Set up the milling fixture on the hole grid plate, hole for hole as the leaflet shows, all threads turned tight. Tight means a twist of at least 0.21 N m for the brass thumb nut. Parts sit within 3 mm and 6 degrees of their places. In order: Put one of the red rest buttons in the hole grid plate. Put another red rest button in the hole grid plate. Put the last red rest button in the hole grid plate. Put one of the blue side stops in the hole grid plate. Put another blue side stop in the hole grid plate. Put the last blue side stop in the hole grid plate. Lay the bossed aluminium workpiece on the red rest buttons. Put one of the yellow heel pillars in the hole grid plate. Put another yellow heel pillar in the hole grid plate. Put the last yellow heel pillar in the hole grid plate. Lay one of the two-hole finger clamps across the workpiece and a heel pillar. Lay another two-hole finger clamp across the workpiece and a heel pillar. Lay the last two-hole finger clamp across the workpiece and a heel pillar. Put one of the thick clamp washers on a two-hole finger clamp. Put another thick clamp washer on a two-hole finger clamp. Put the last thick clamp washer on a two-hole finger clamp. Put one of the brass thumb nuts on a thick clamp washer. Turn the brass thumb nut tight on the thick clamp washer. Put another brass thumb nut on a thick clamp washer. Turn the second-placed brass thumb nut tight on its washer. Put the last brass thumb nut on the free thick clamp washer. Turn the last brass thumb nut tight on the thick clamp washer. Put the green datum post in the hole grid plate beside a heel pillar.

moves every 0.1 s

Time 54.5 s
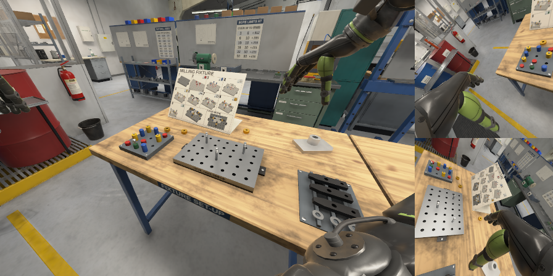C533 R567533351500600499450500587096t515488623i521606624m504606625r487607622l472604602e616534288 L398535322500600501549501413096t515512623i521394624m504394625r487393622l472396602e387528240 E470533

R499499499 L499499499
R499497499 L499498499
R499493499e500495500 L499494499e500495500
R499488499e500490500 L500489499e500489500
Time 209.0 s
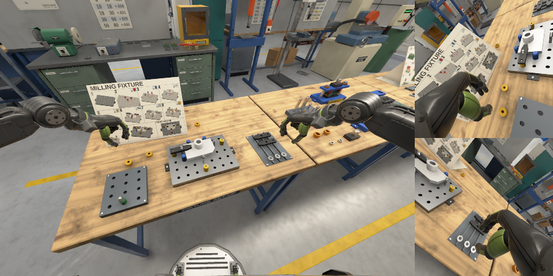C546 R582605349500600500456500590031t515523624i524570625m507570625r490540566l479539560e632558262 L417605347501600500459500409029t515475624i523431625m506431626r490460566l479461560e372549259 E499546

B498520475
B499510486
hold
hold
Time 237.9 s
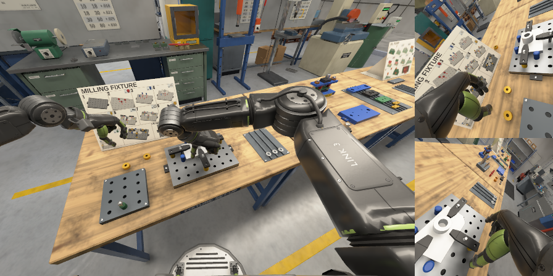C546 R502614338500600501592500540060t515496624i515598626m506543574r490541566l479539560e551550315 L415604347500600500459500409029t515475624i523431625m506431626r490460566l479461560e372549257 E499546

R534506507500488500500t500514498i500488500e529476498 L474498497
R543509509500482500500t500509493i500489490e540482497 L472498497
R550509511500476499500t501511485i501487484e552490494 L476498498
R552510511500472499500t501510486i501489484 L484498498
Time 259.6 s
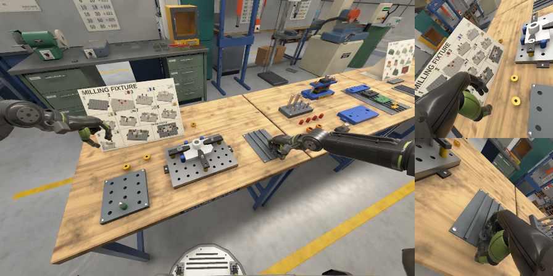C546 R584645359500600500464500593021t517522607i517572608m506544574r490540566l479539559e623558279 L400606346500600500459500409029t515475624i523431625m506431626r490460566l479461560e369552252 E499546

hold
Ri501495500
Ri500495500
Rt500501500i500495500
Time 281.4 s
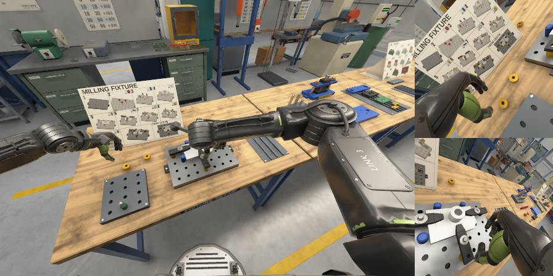C546 R508619343500600501542500591021t516521606i517572608m506544574r490540566l479539559e571558315 L409622342500600499505499400039t515480624i524426625m506426625r490460566l479461560e370554253 E499546

R548486503499486500500e557483485 L512521495501466501500
R551488503500485500500 L510518496501467501500
R553490503500482500500 L507516496501471500500
R554490503500479499500 L505512497501476500500
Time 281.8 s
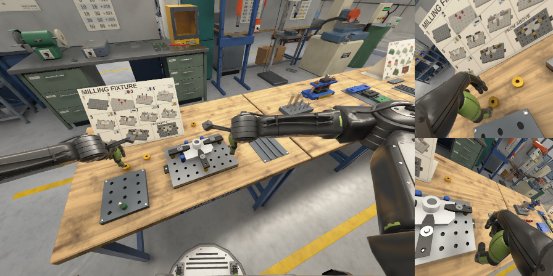C546 R530614345500600500517500598021t516521606i517572608m506544574r490540566l479539560e597552304 L412630340500600500549500413039t515480624i524426625m506426625r490460566l479461560e373557263 E499546

R553490503500478499500e559495456 L503510498500484500500
R553490503500478500500e553495451 L501509499500492500500
R554490503500478500500e545497449 L500508499500497501500
R554491502499479500500 L500506499
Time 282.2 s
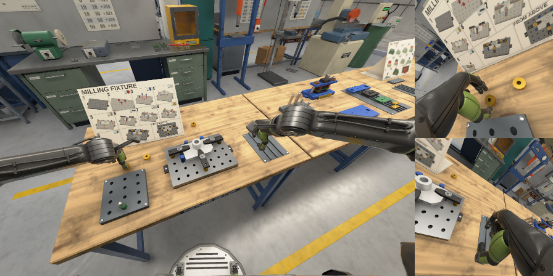C546 R553610347500600500484500599021t516521606i517572608m506544574r490540566l479539560e620550284 L412634340500600500559500419039t515480624i524426625m506426625r490460566l479461560e375558269 E499546

R554490503500481500500 L500503499
R553490504500482500500
R546492503500486500500
R537494502500490500500
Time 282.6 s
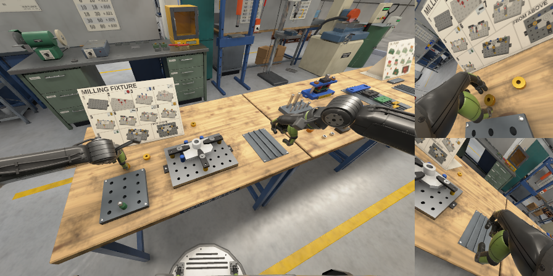C546 R574606349499600500462500592021t516521606i517572608m506544574r490540566l479539560e629552266 L412635341500600500559500419039t515480624i524426625m506426625r490460566l479461560e375559269 E499546

R527495501500493499500
R518496500500496499500
R511497500
R507498500500499500500
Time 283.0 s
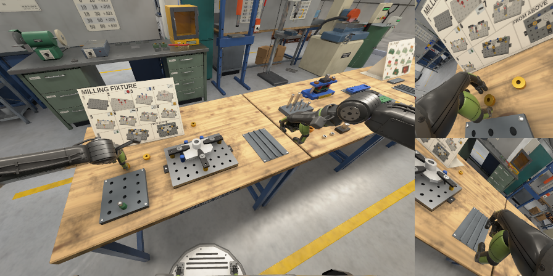C546 R582605349499600500457500590021t516521606i517572608m506544574r490540566l479539560e631553262 L412635340500600500559500419039t515480624i524426625m506426625r490460566l479461560e375559269 E499546

R504499499
hold
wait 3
R499498499
R498498499
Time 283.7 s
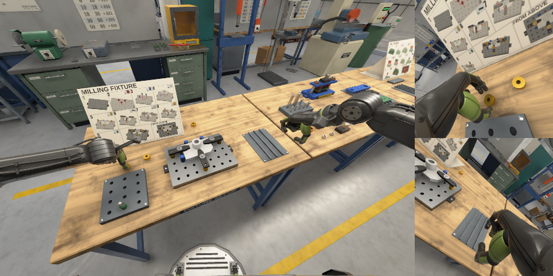C546 R582605349499600500456500590021t516521606i517572608m506544574r490540566l479539560e631553262 L412635340500600500559500419039t515480624i524426625m506426625r490460566l479461560e375559269 E499546

R498499499
hold
hold
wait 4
L499504499
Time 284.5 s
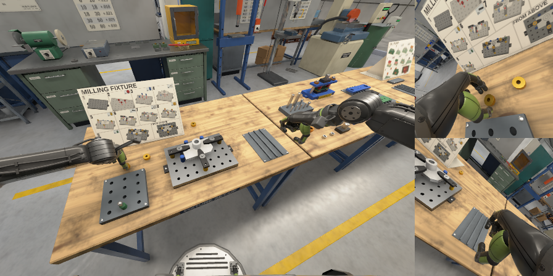C546 R582605349499600500456500590021t516521606i517572608m506544574r490540566l479539560e631553262 L412635341500600500559500419039t515480624i524426625m506426625r490460566l479461560e375559269 E499546

L498509500
L498511500
L499509499
L500506499
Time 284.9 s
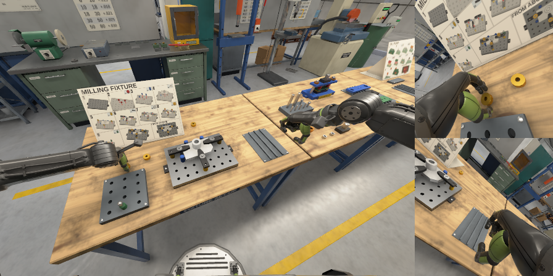C546 R582605349499600500456500590021t516521606i517572608m506544574r490540566l479539560e631553262 L412640341500600500559500419039t515480624i524426625m506426625r490460566l479461560e375560270 E499546

L500503499
L500501499
hold
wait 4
Lt500495500i500504500m500505500
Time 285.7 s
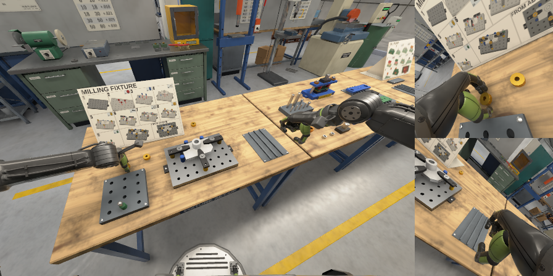C546 R582605349499600500456500590021t516521606i517572608m506544574r490540566l479539560e631553262 L412640341500600500559500419039t515480624i524426625m506426625r490460566l479461560e376561270 E499546

hold
Li500504500m500505500
Lt500496500i500504500m500505500
Li500504500m500505500
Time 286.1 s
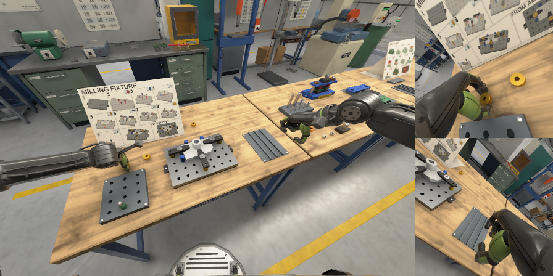C546 R582605349499600500456500590021t516521606i517572608m506544574r490540566l479539560e631553262 L412640341500600500559500419028t515475624i524432625m506432626r490460566l479461560e376561270 E499546

Lt500500501i500504500m500500499
Lt500502500i500504500m500499499
Li500502501
Lt500493499i500501500m500504500l500500499
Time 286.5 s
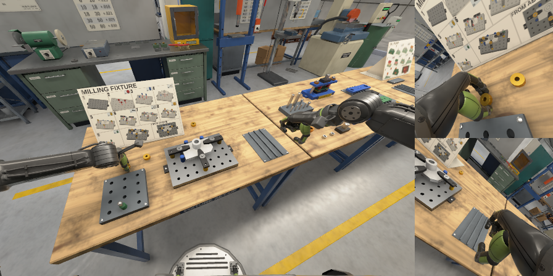C546 R582605349499600500456500590021t516521606i517572608m506544574r490540566l479539560e631553262 L412640341500600500559500419029t515477624i524434626m506431625r490460566l479461560e376561270 E499546

Lt501488498i499503499m500507499r500500497l501500497
L500497499500499500500t501492499i500502499m500505500
L499492499m500504499r500500497
L503483500500496499500t500492498i500504499m500505498r500500497l500500497
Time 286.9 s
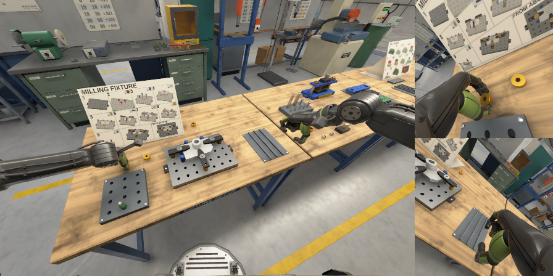C546 R582605349499600500456500590021t516521606i517572608m506544574r490540566l479539560e631553262 L411638340500600500560500420026t515474625i524434626m507433626r490460563l479461557e376560270 E499546

L509473501500489499500t500490498m500506498e506489512
L518468504500482500500t500489497r500500497
L530468508500477501500t500488497i499505498m499507497r500500497l501499498
R500500499 L539473510499475501500t501487496i499506498l501499498
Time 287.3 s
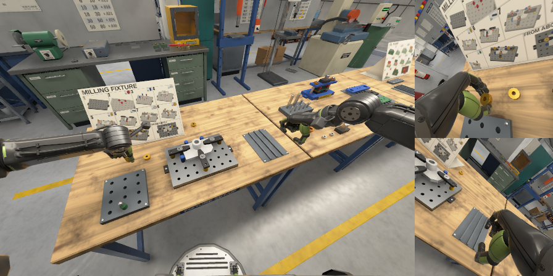C546 R582606349499600500456500590021t516521606i517572608m506544574r490540566l479539560e631553262 L421626343501600500581500441024t515473624i524435625m506433625r490460559l479460554e381557280 E499546

R500499499 L544477511499475501500t501487497m499508497r500499498l500499498
L547480512500475500500l500499498e546496546
L549483512500475500500r499499498e553492544
L550485512500475501500r499499499l500499499e558484539
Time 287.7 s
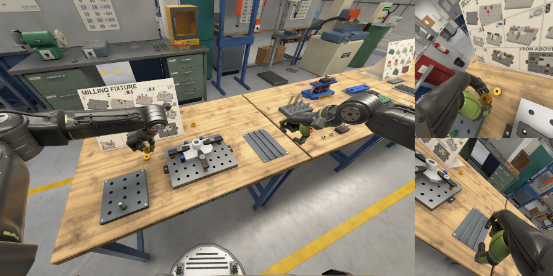C546 R582606349499600500456500590021t516521606i517572608m506544574r490540566l479539560e631553262 L442619348501600500597499476024t515474624i524435625m506433625r490459557l479459552e401555299 E499546

L550486512500477500500e562479533
L549487511500478500500t501486496r500498499e563478525
L547489511500478500500e563481518
L541495510501479500500e559491513
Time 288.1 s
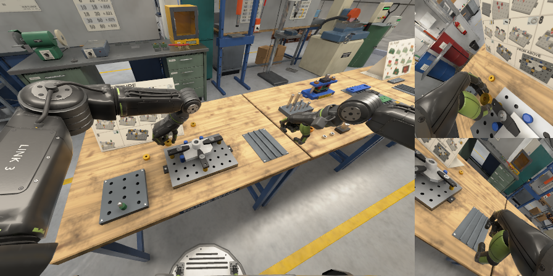C546 R582606349499600500456500590021t516521606i517572608m506544574r490540566l479539560e631553261 L464614353500600500599500510024t515473624i524435625m506433625r490457556l478459551e428545311 E499546

L532501508501481500500e547504508
L520507505500486499500
L508511501500492499500
L500511499
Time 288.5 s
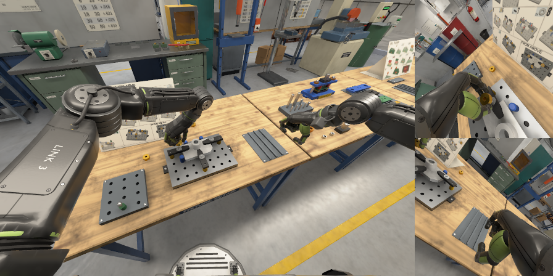C546 R581606349499600500456500590021t516521606i517572608m506544574r490540566l479539560e631553261 L471618355500600499596500528024t515473624i524435625m506433625r490457556l478459551e442549313 E499546

L498508499
L499504499
hold
hold
